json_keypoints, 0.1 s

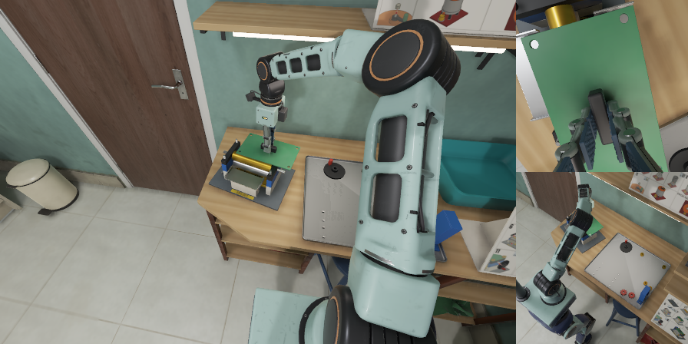R 574 189 193, 0 0 -100, 96 -27 0, 15. Base. Camera -3 147 737, 63 9 -77, 14 -99 0
{"arm": {"points": [574.6, 189.2, 312.5, 557.4, 193.7, 192.5, 591.5, 184.2, 192.5]}, "base": [0.0, 0.0, 0.000]}

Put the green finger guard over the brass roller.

{"arm": {"points": [577.5, 198.4, 308.3, 564.4, 202.2, 188.3, 590.4, 194.6, 188.3]}, "base": [-0.1, 0.0, 0.000]}
